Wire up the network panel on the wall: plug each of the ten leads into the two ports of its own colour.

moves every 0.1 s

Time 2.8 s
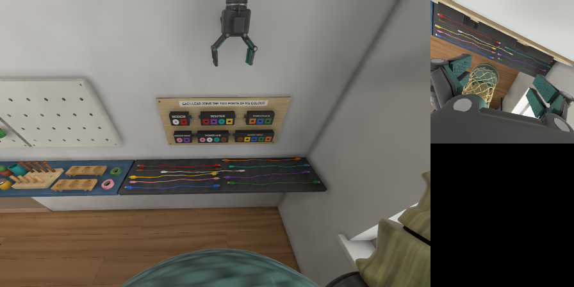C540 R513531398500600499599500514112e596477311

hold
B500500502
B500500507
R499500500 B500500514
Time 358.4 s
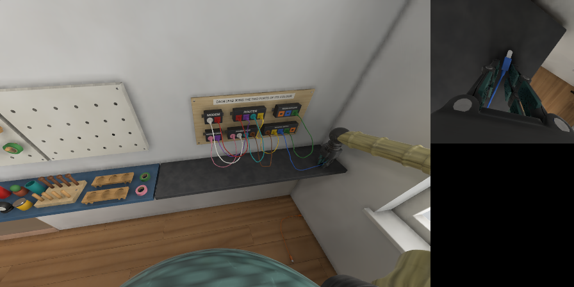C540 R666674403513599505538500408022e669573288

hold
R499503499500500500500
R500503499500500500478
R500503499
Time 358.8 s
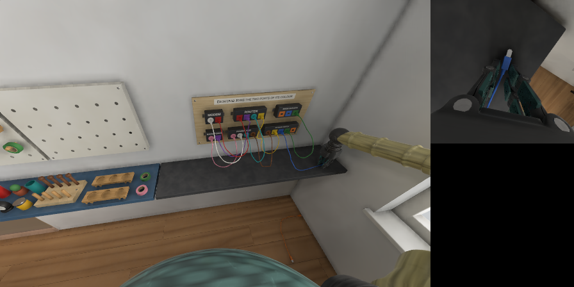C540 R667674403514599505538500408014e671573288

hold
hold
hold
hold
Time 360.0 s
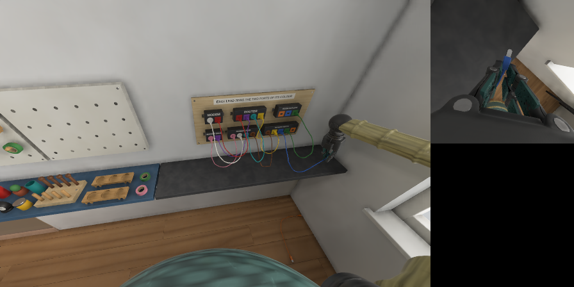C540 R654649394523597498556485418012e672573281

R468456478490485492500
R467457478490485492500
R468459479490485492500
R470461480490485492500
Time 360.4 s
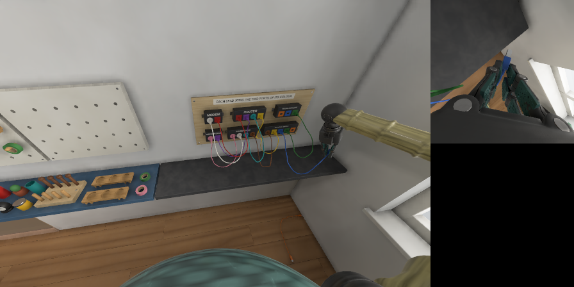C540 R641630384536593493570468436012e672570281

R471463483490485493500
R472467485490485493500
R474471487490485492500
R478475490491486492500
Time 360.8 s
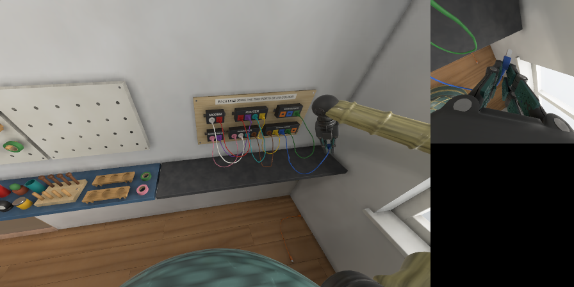C540 R633615379548587490577453457012e674565285

R482481494493489492500e495492512
R486486497496492493500e494485511
R488490498497493493500e492476511
R483485497497493491500e489468513
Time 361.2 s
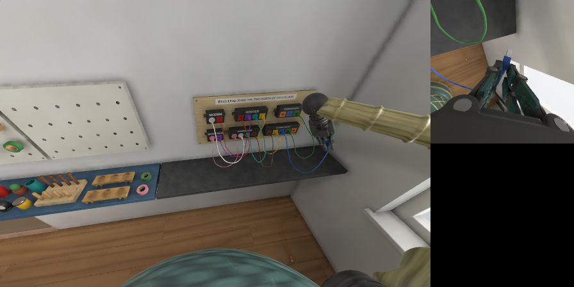C540 R627610377557581492576443469012e671558290

R476483498497491488500e484461518
R471484502497489487500e479457522
R471488505496488486500e472451525
R474492508496488486500e467447525
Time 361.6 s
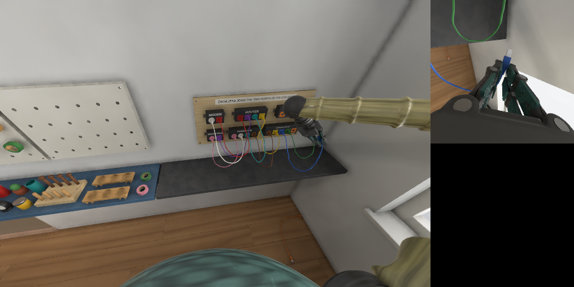C540 R615604378575566499566426486012e660538300

R478494509497488486500e463447523
R482495511497488486500e457447524
R486497513497488487500e451448524
R485496514498489486500e445449524
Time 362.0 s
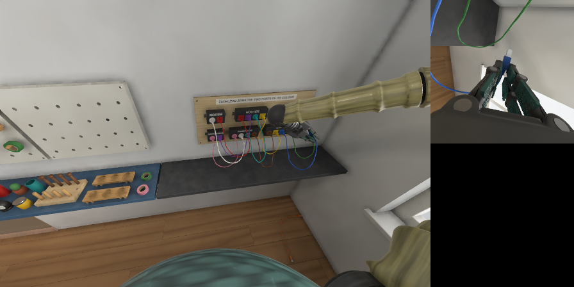C540 R608602383586549511550413500012e642515311

R483495515501489485500e439452524
R485496516503489485500e434457524
R490497518503490485500e431463524
R493498520503490485500e428470524
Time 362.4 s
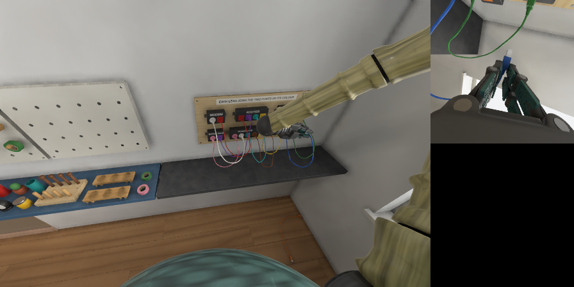C540 R604601391592527527528404502012e614496322

R493498521503490485500e437482523
R493498520503490485500e448494522
R495499519503490485500e450498522
R496499521502491487500e452500520
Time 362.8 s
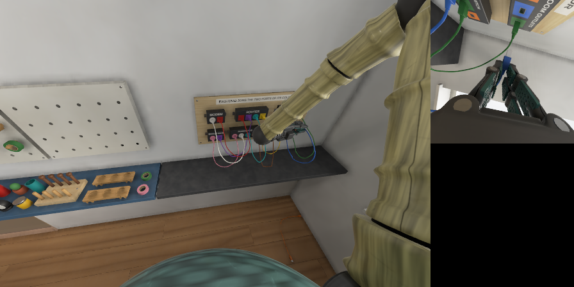C540 R601600400591504541505400500012e589491331

R495498525501495492500
R496499525501498497500
R499500523
R500500518
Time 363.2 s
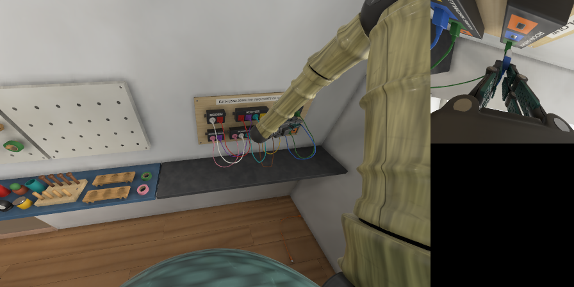C540 R600600410590500544500400499012e579493336

R499499509
R499499502
hold
hold
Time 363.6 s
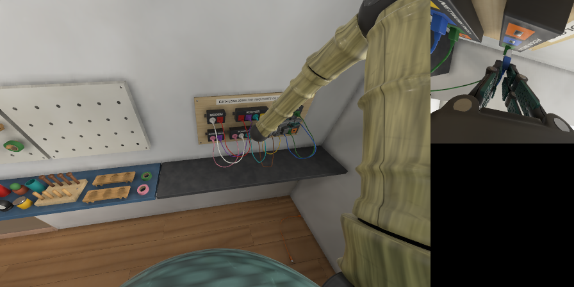C540 R600600412590500544500400499012e579494337

hold
hold
hold
hold
hold
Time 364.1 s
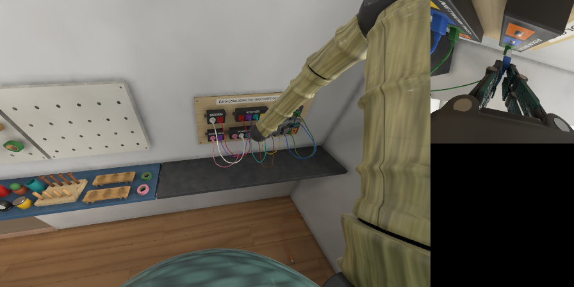C540 R600600412590500544500400499012e579494337

hold
R500499500
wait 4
R501499506500500499500
R503498511e501504503
R504499512e503505503
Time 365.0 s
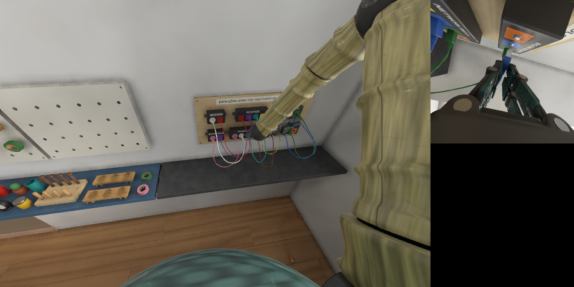C540 R601599414590499544499400499012e579494338

R504500510e502504502
R501500507e500503502
R498499505
R494499503
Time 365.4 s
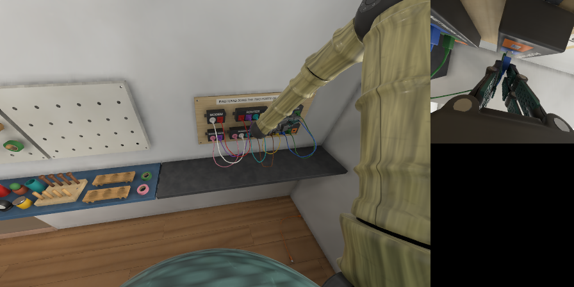C540 R602599418590499544499400499012e579495339

R490499501
hold
R494499501
R496499501
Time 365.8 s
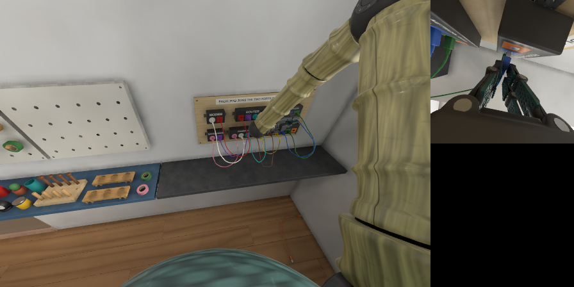C540 R600599418590499543499400499012e577496339

hold
hold
R495499502
R494499505
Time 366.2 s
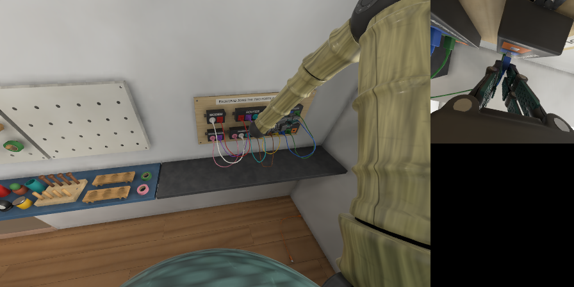C540 R600599418590499543499400499012e577496339

R493499508
R492499510
R492499511
R496500510
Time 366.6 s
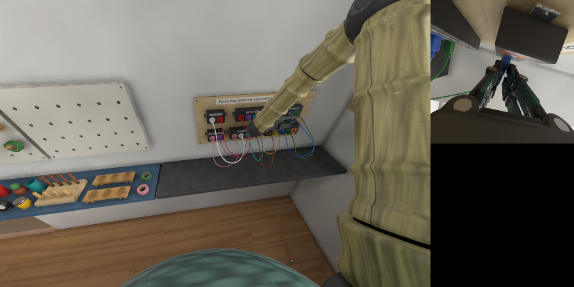C540 R599599420591499542499400500012e576497341

R500500508e505501500
R501500508
hold
hold
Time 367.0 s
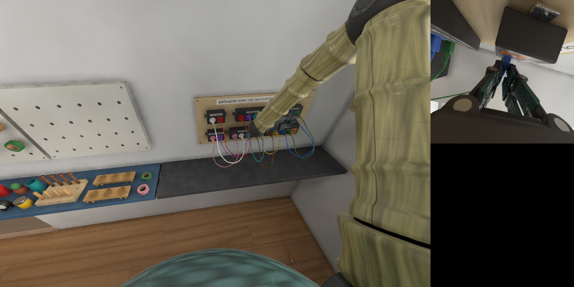C540 R600599420590499543499400500012e577497341

hold
R500500503
R500500499
R500500498
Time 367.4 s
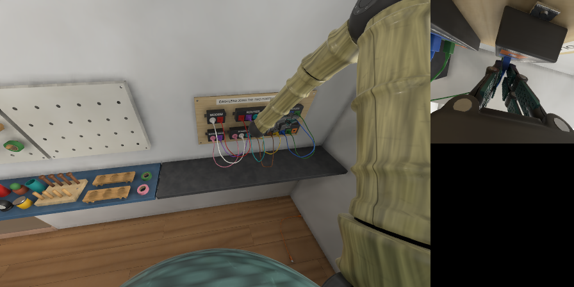C540 R600599419590499544499400499012e577496339

hold
hold
hold
R499500503
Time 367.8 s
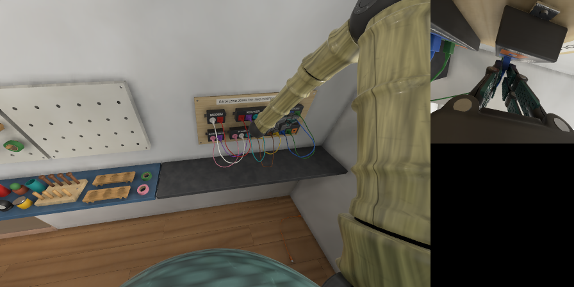C540 R600599419590499544499400499012e577496339

R499500506
R499500503
R500500501500500500518
R500500500
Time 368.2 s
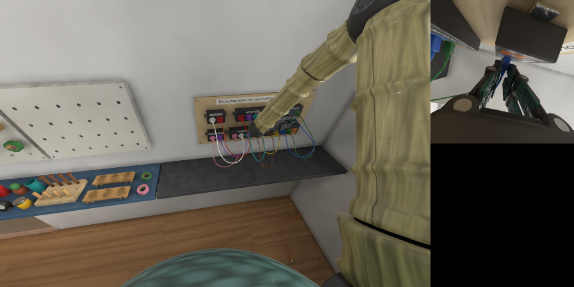C540 R600599420590499544499400499022e577496340

hold
hold
hold
hold
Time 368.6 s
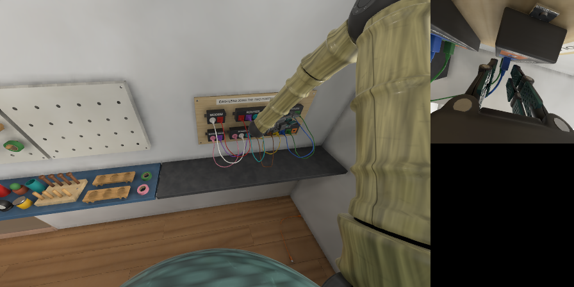C540 R600599420590499544499400499030e577496340

hold
hold
hold
hold
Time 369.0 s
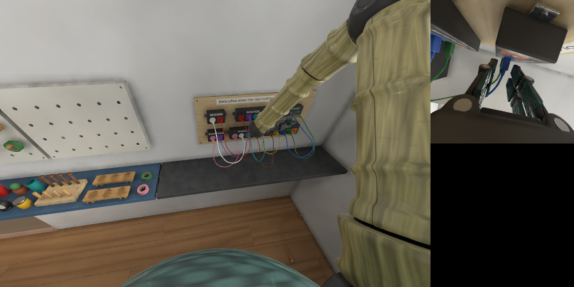C540 R600599420590499544499400499030e577496340

R497500489e503497497
R494500479e503494494
R494500473499500502500e505492492
R496500471499502504500e509490489
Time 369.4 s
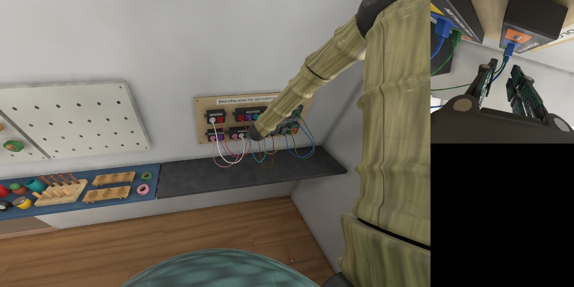C540 R598600411590501544501400500030e578494337

R500503471497504510500e520489483
R504505473496506515500e532489478
R507505472495507517500e539490474
R507505472495507517500e542492472
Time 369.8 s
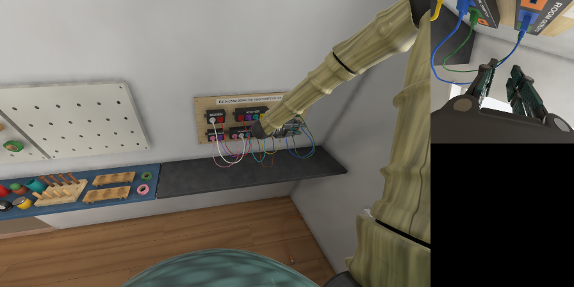C540 R600602399591523535522403506030e590489329

R507505472495508517500e542494472
R507506472495508518500e543496471
R508509473495507518500e544501471
R509512473494507518500e545506471
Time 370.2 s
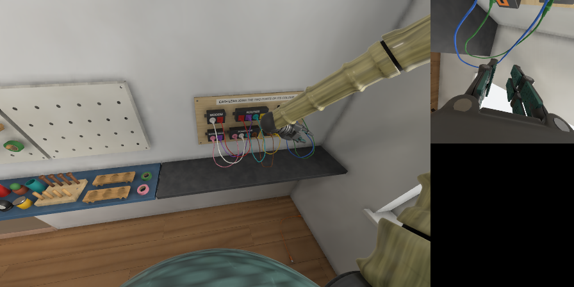C540 R604605387584549523548413509030e609488317

R510515473494507518500e545510472
R511518475495508517500e544514474
R512521475496509517500e544519476
R513523477498510516500e541522478
